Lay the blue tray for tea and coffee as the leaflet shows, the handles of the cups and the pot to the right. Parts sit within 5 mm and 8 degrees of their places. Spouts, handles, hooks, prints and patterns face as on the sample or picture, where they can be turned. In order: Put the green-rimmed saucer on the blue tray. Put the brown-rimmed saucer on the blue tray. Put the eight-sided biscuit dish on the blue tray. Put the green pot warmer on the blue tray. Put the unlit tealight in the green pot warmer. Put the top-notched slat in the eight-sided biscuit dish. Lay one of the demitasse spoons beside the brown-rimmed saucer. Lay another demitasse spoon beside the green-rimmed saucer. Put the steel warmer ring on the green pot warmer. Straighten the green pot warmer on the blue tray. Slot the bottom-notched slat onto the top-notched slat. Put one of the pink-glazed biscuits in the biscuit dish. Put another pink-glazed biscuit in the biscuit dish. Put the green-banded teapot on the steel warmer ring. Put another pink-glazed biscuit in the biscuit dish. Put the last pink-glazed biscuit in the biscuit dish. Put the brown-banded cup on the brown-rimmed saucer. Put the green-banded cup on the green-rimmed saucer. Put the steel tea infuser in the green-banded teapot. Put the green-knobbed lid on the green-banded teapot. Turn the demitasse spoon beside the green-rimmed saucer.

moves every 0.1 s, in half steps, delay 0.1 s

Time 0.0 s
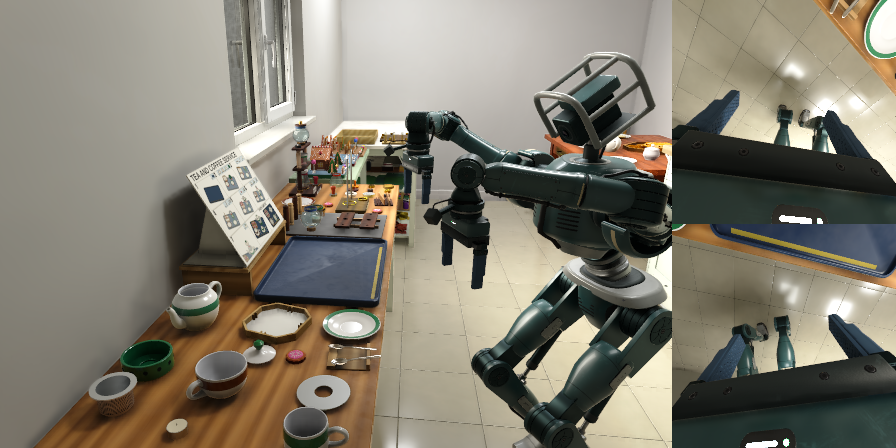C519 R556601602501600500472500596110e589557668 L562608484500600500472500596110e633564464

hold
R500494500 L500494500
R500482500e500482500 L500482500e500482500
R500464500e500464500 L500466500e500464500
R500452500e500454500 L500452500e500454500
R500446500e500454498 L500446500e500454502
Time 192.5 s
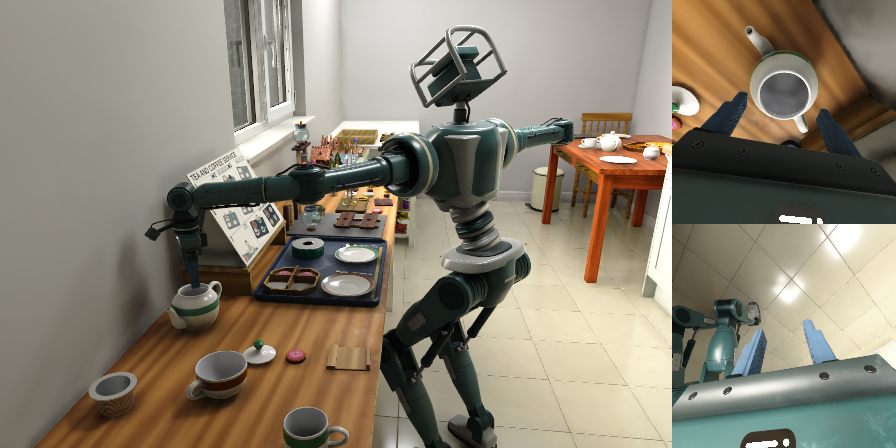C519 R635636733501600499569500573049e700569699 L405634539500600501459499591092e479574548

L500532500
L500526500
L500520500
L500516500
hold
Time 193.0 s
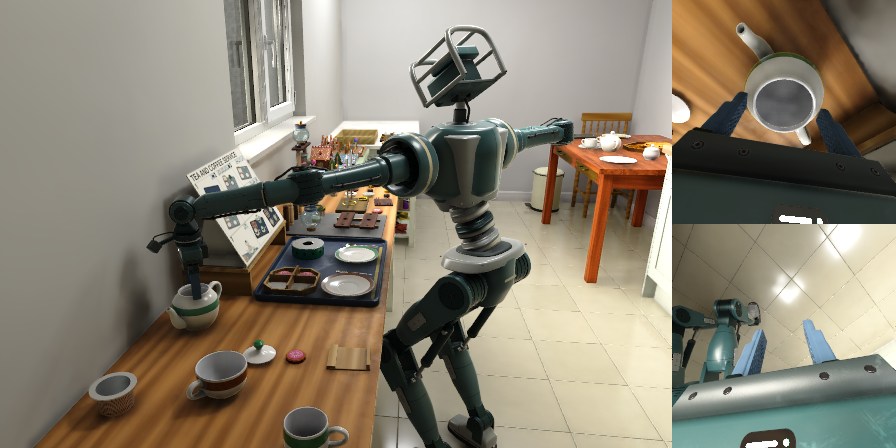C519 R635636733501600499569500573049e700569699 L405641539500600501459499591092e479576549

hold
hold
L500500500500500500477
hold
hold
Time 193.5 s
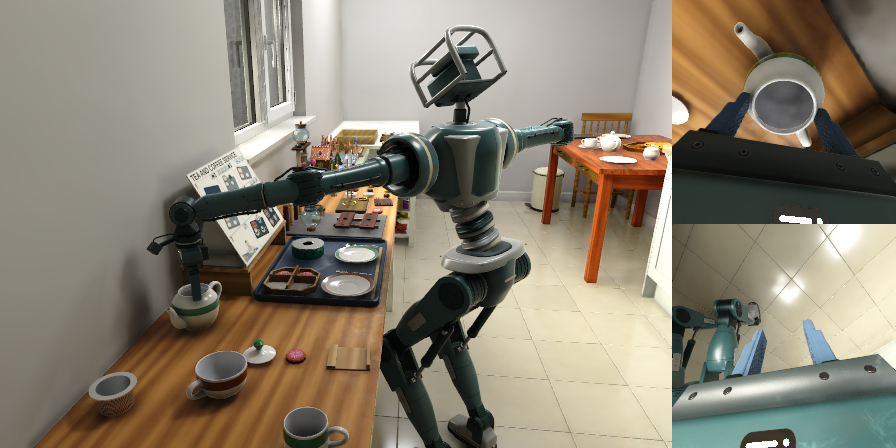C519 R635636733501600499569500573049e700569699 L405642539500600501459499591081e478576549

hold
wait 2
L500474500
L504446500
L512422497
L525412495
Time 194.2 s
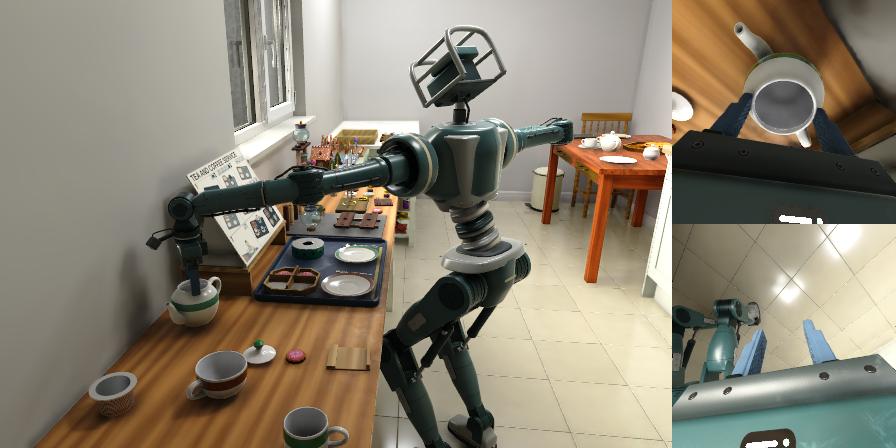C519 R635636733501600499569500573049e700569699 L405637539501600501459500591080e479575548

L542414503502498500500
Re500500502 L557422513e551502441
L567434528500496500500
L573444547500494500500
L574452561500494500500
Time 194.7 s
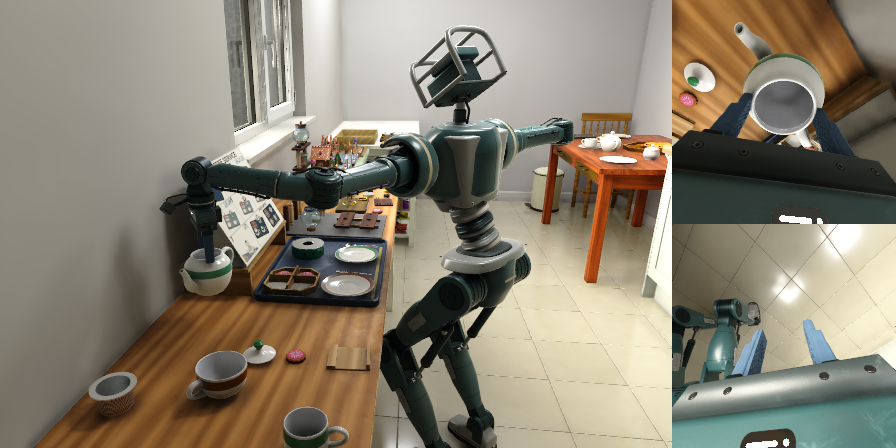C519 R635636733501600499569500573049e700569699 L417616542500600500457500590080e491574534

L570458571502494498500
L568464576502494498500
Re500502500 L565470580502494498500e520486486
Re500500500 L565478584502494498500e515472490
L564488588500494498500e511468495
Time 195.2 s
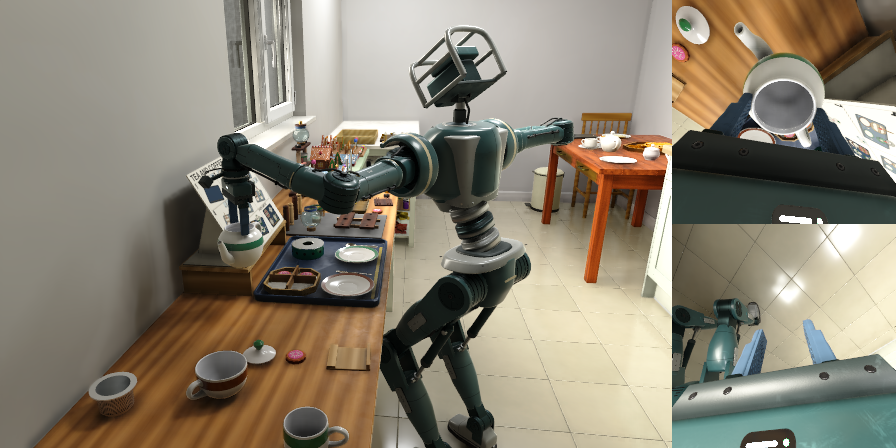C519 R635636733501600499569500573049e700569699 L436606560500600500452500588080e499573527

Re500500500 L562500590500494498500
L560506591502494498500
L558508593502494500500
L558512593500494498500
L555514595502492498500
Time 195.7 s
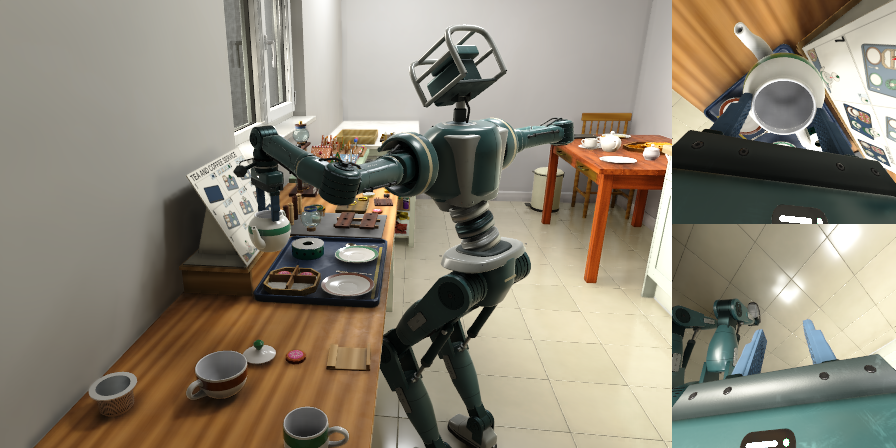C519 R635636733501600499569500573049e700569699 L452605583499600500446500584080e499569528

L553514595502492498500
L551514597500494498500
L549512596500494500500
L547512596500494500500
L543512596502494500500
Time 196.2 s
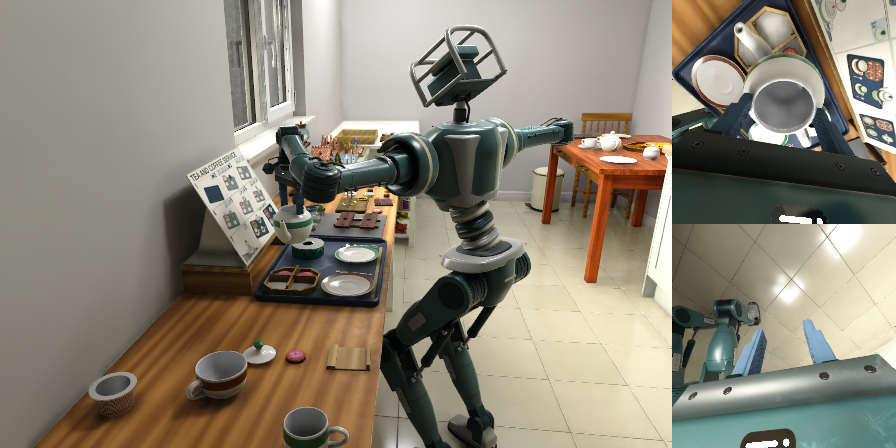C519 R635636733501600499569500573049e700569699 L465609608499600499441500581080e487571539

L539512599502492498500
Re500500498 L535512599500492498500e447512593
L525514599500494500500
L511516598502494500500
L498528584
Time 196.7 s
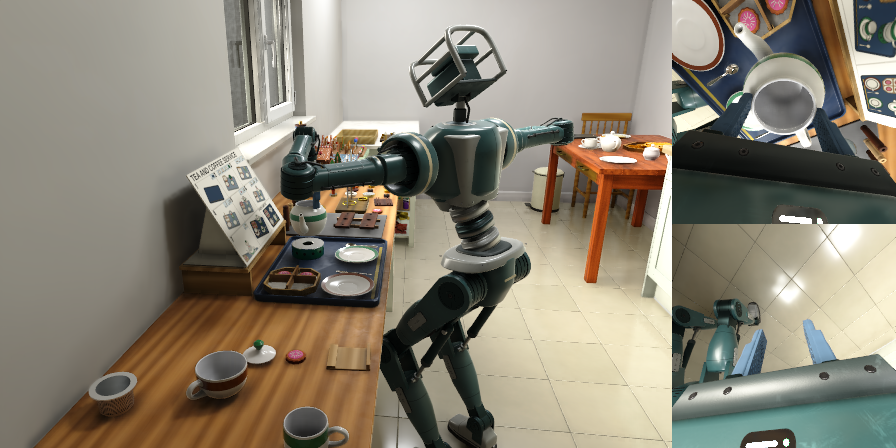C519 R635636733501600499569500573049e700569699 L475613635500600500436500577080e472575562

L486536567500498500500
L485534543500498500500
L487528523
L493516507
hold
